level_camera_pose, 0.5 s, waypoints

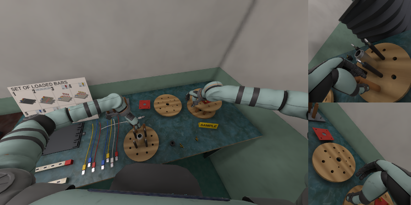R 225 490 418, 0 100 0, -29 0 96, 42, tips 13 12 105, 20 66 105, 6 67 106. L -119 577 292, 1 100 0, -87 1 49, 12, tips 13 -27 105, 20 -50 106, 6 -52 106. Base. Head 3 49. Camera 662, 0 76 65, 100 0 0
R556623354500600500471500596042t500500500i500500500m500500500 L470644323501600500413501549012t500500500i500500500m500500500 B500500500 E500500

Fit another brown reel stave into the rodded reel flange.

R556623354500600500471500596043t500499500 L470645323501600500413501549025t500508499i500490499m500491499
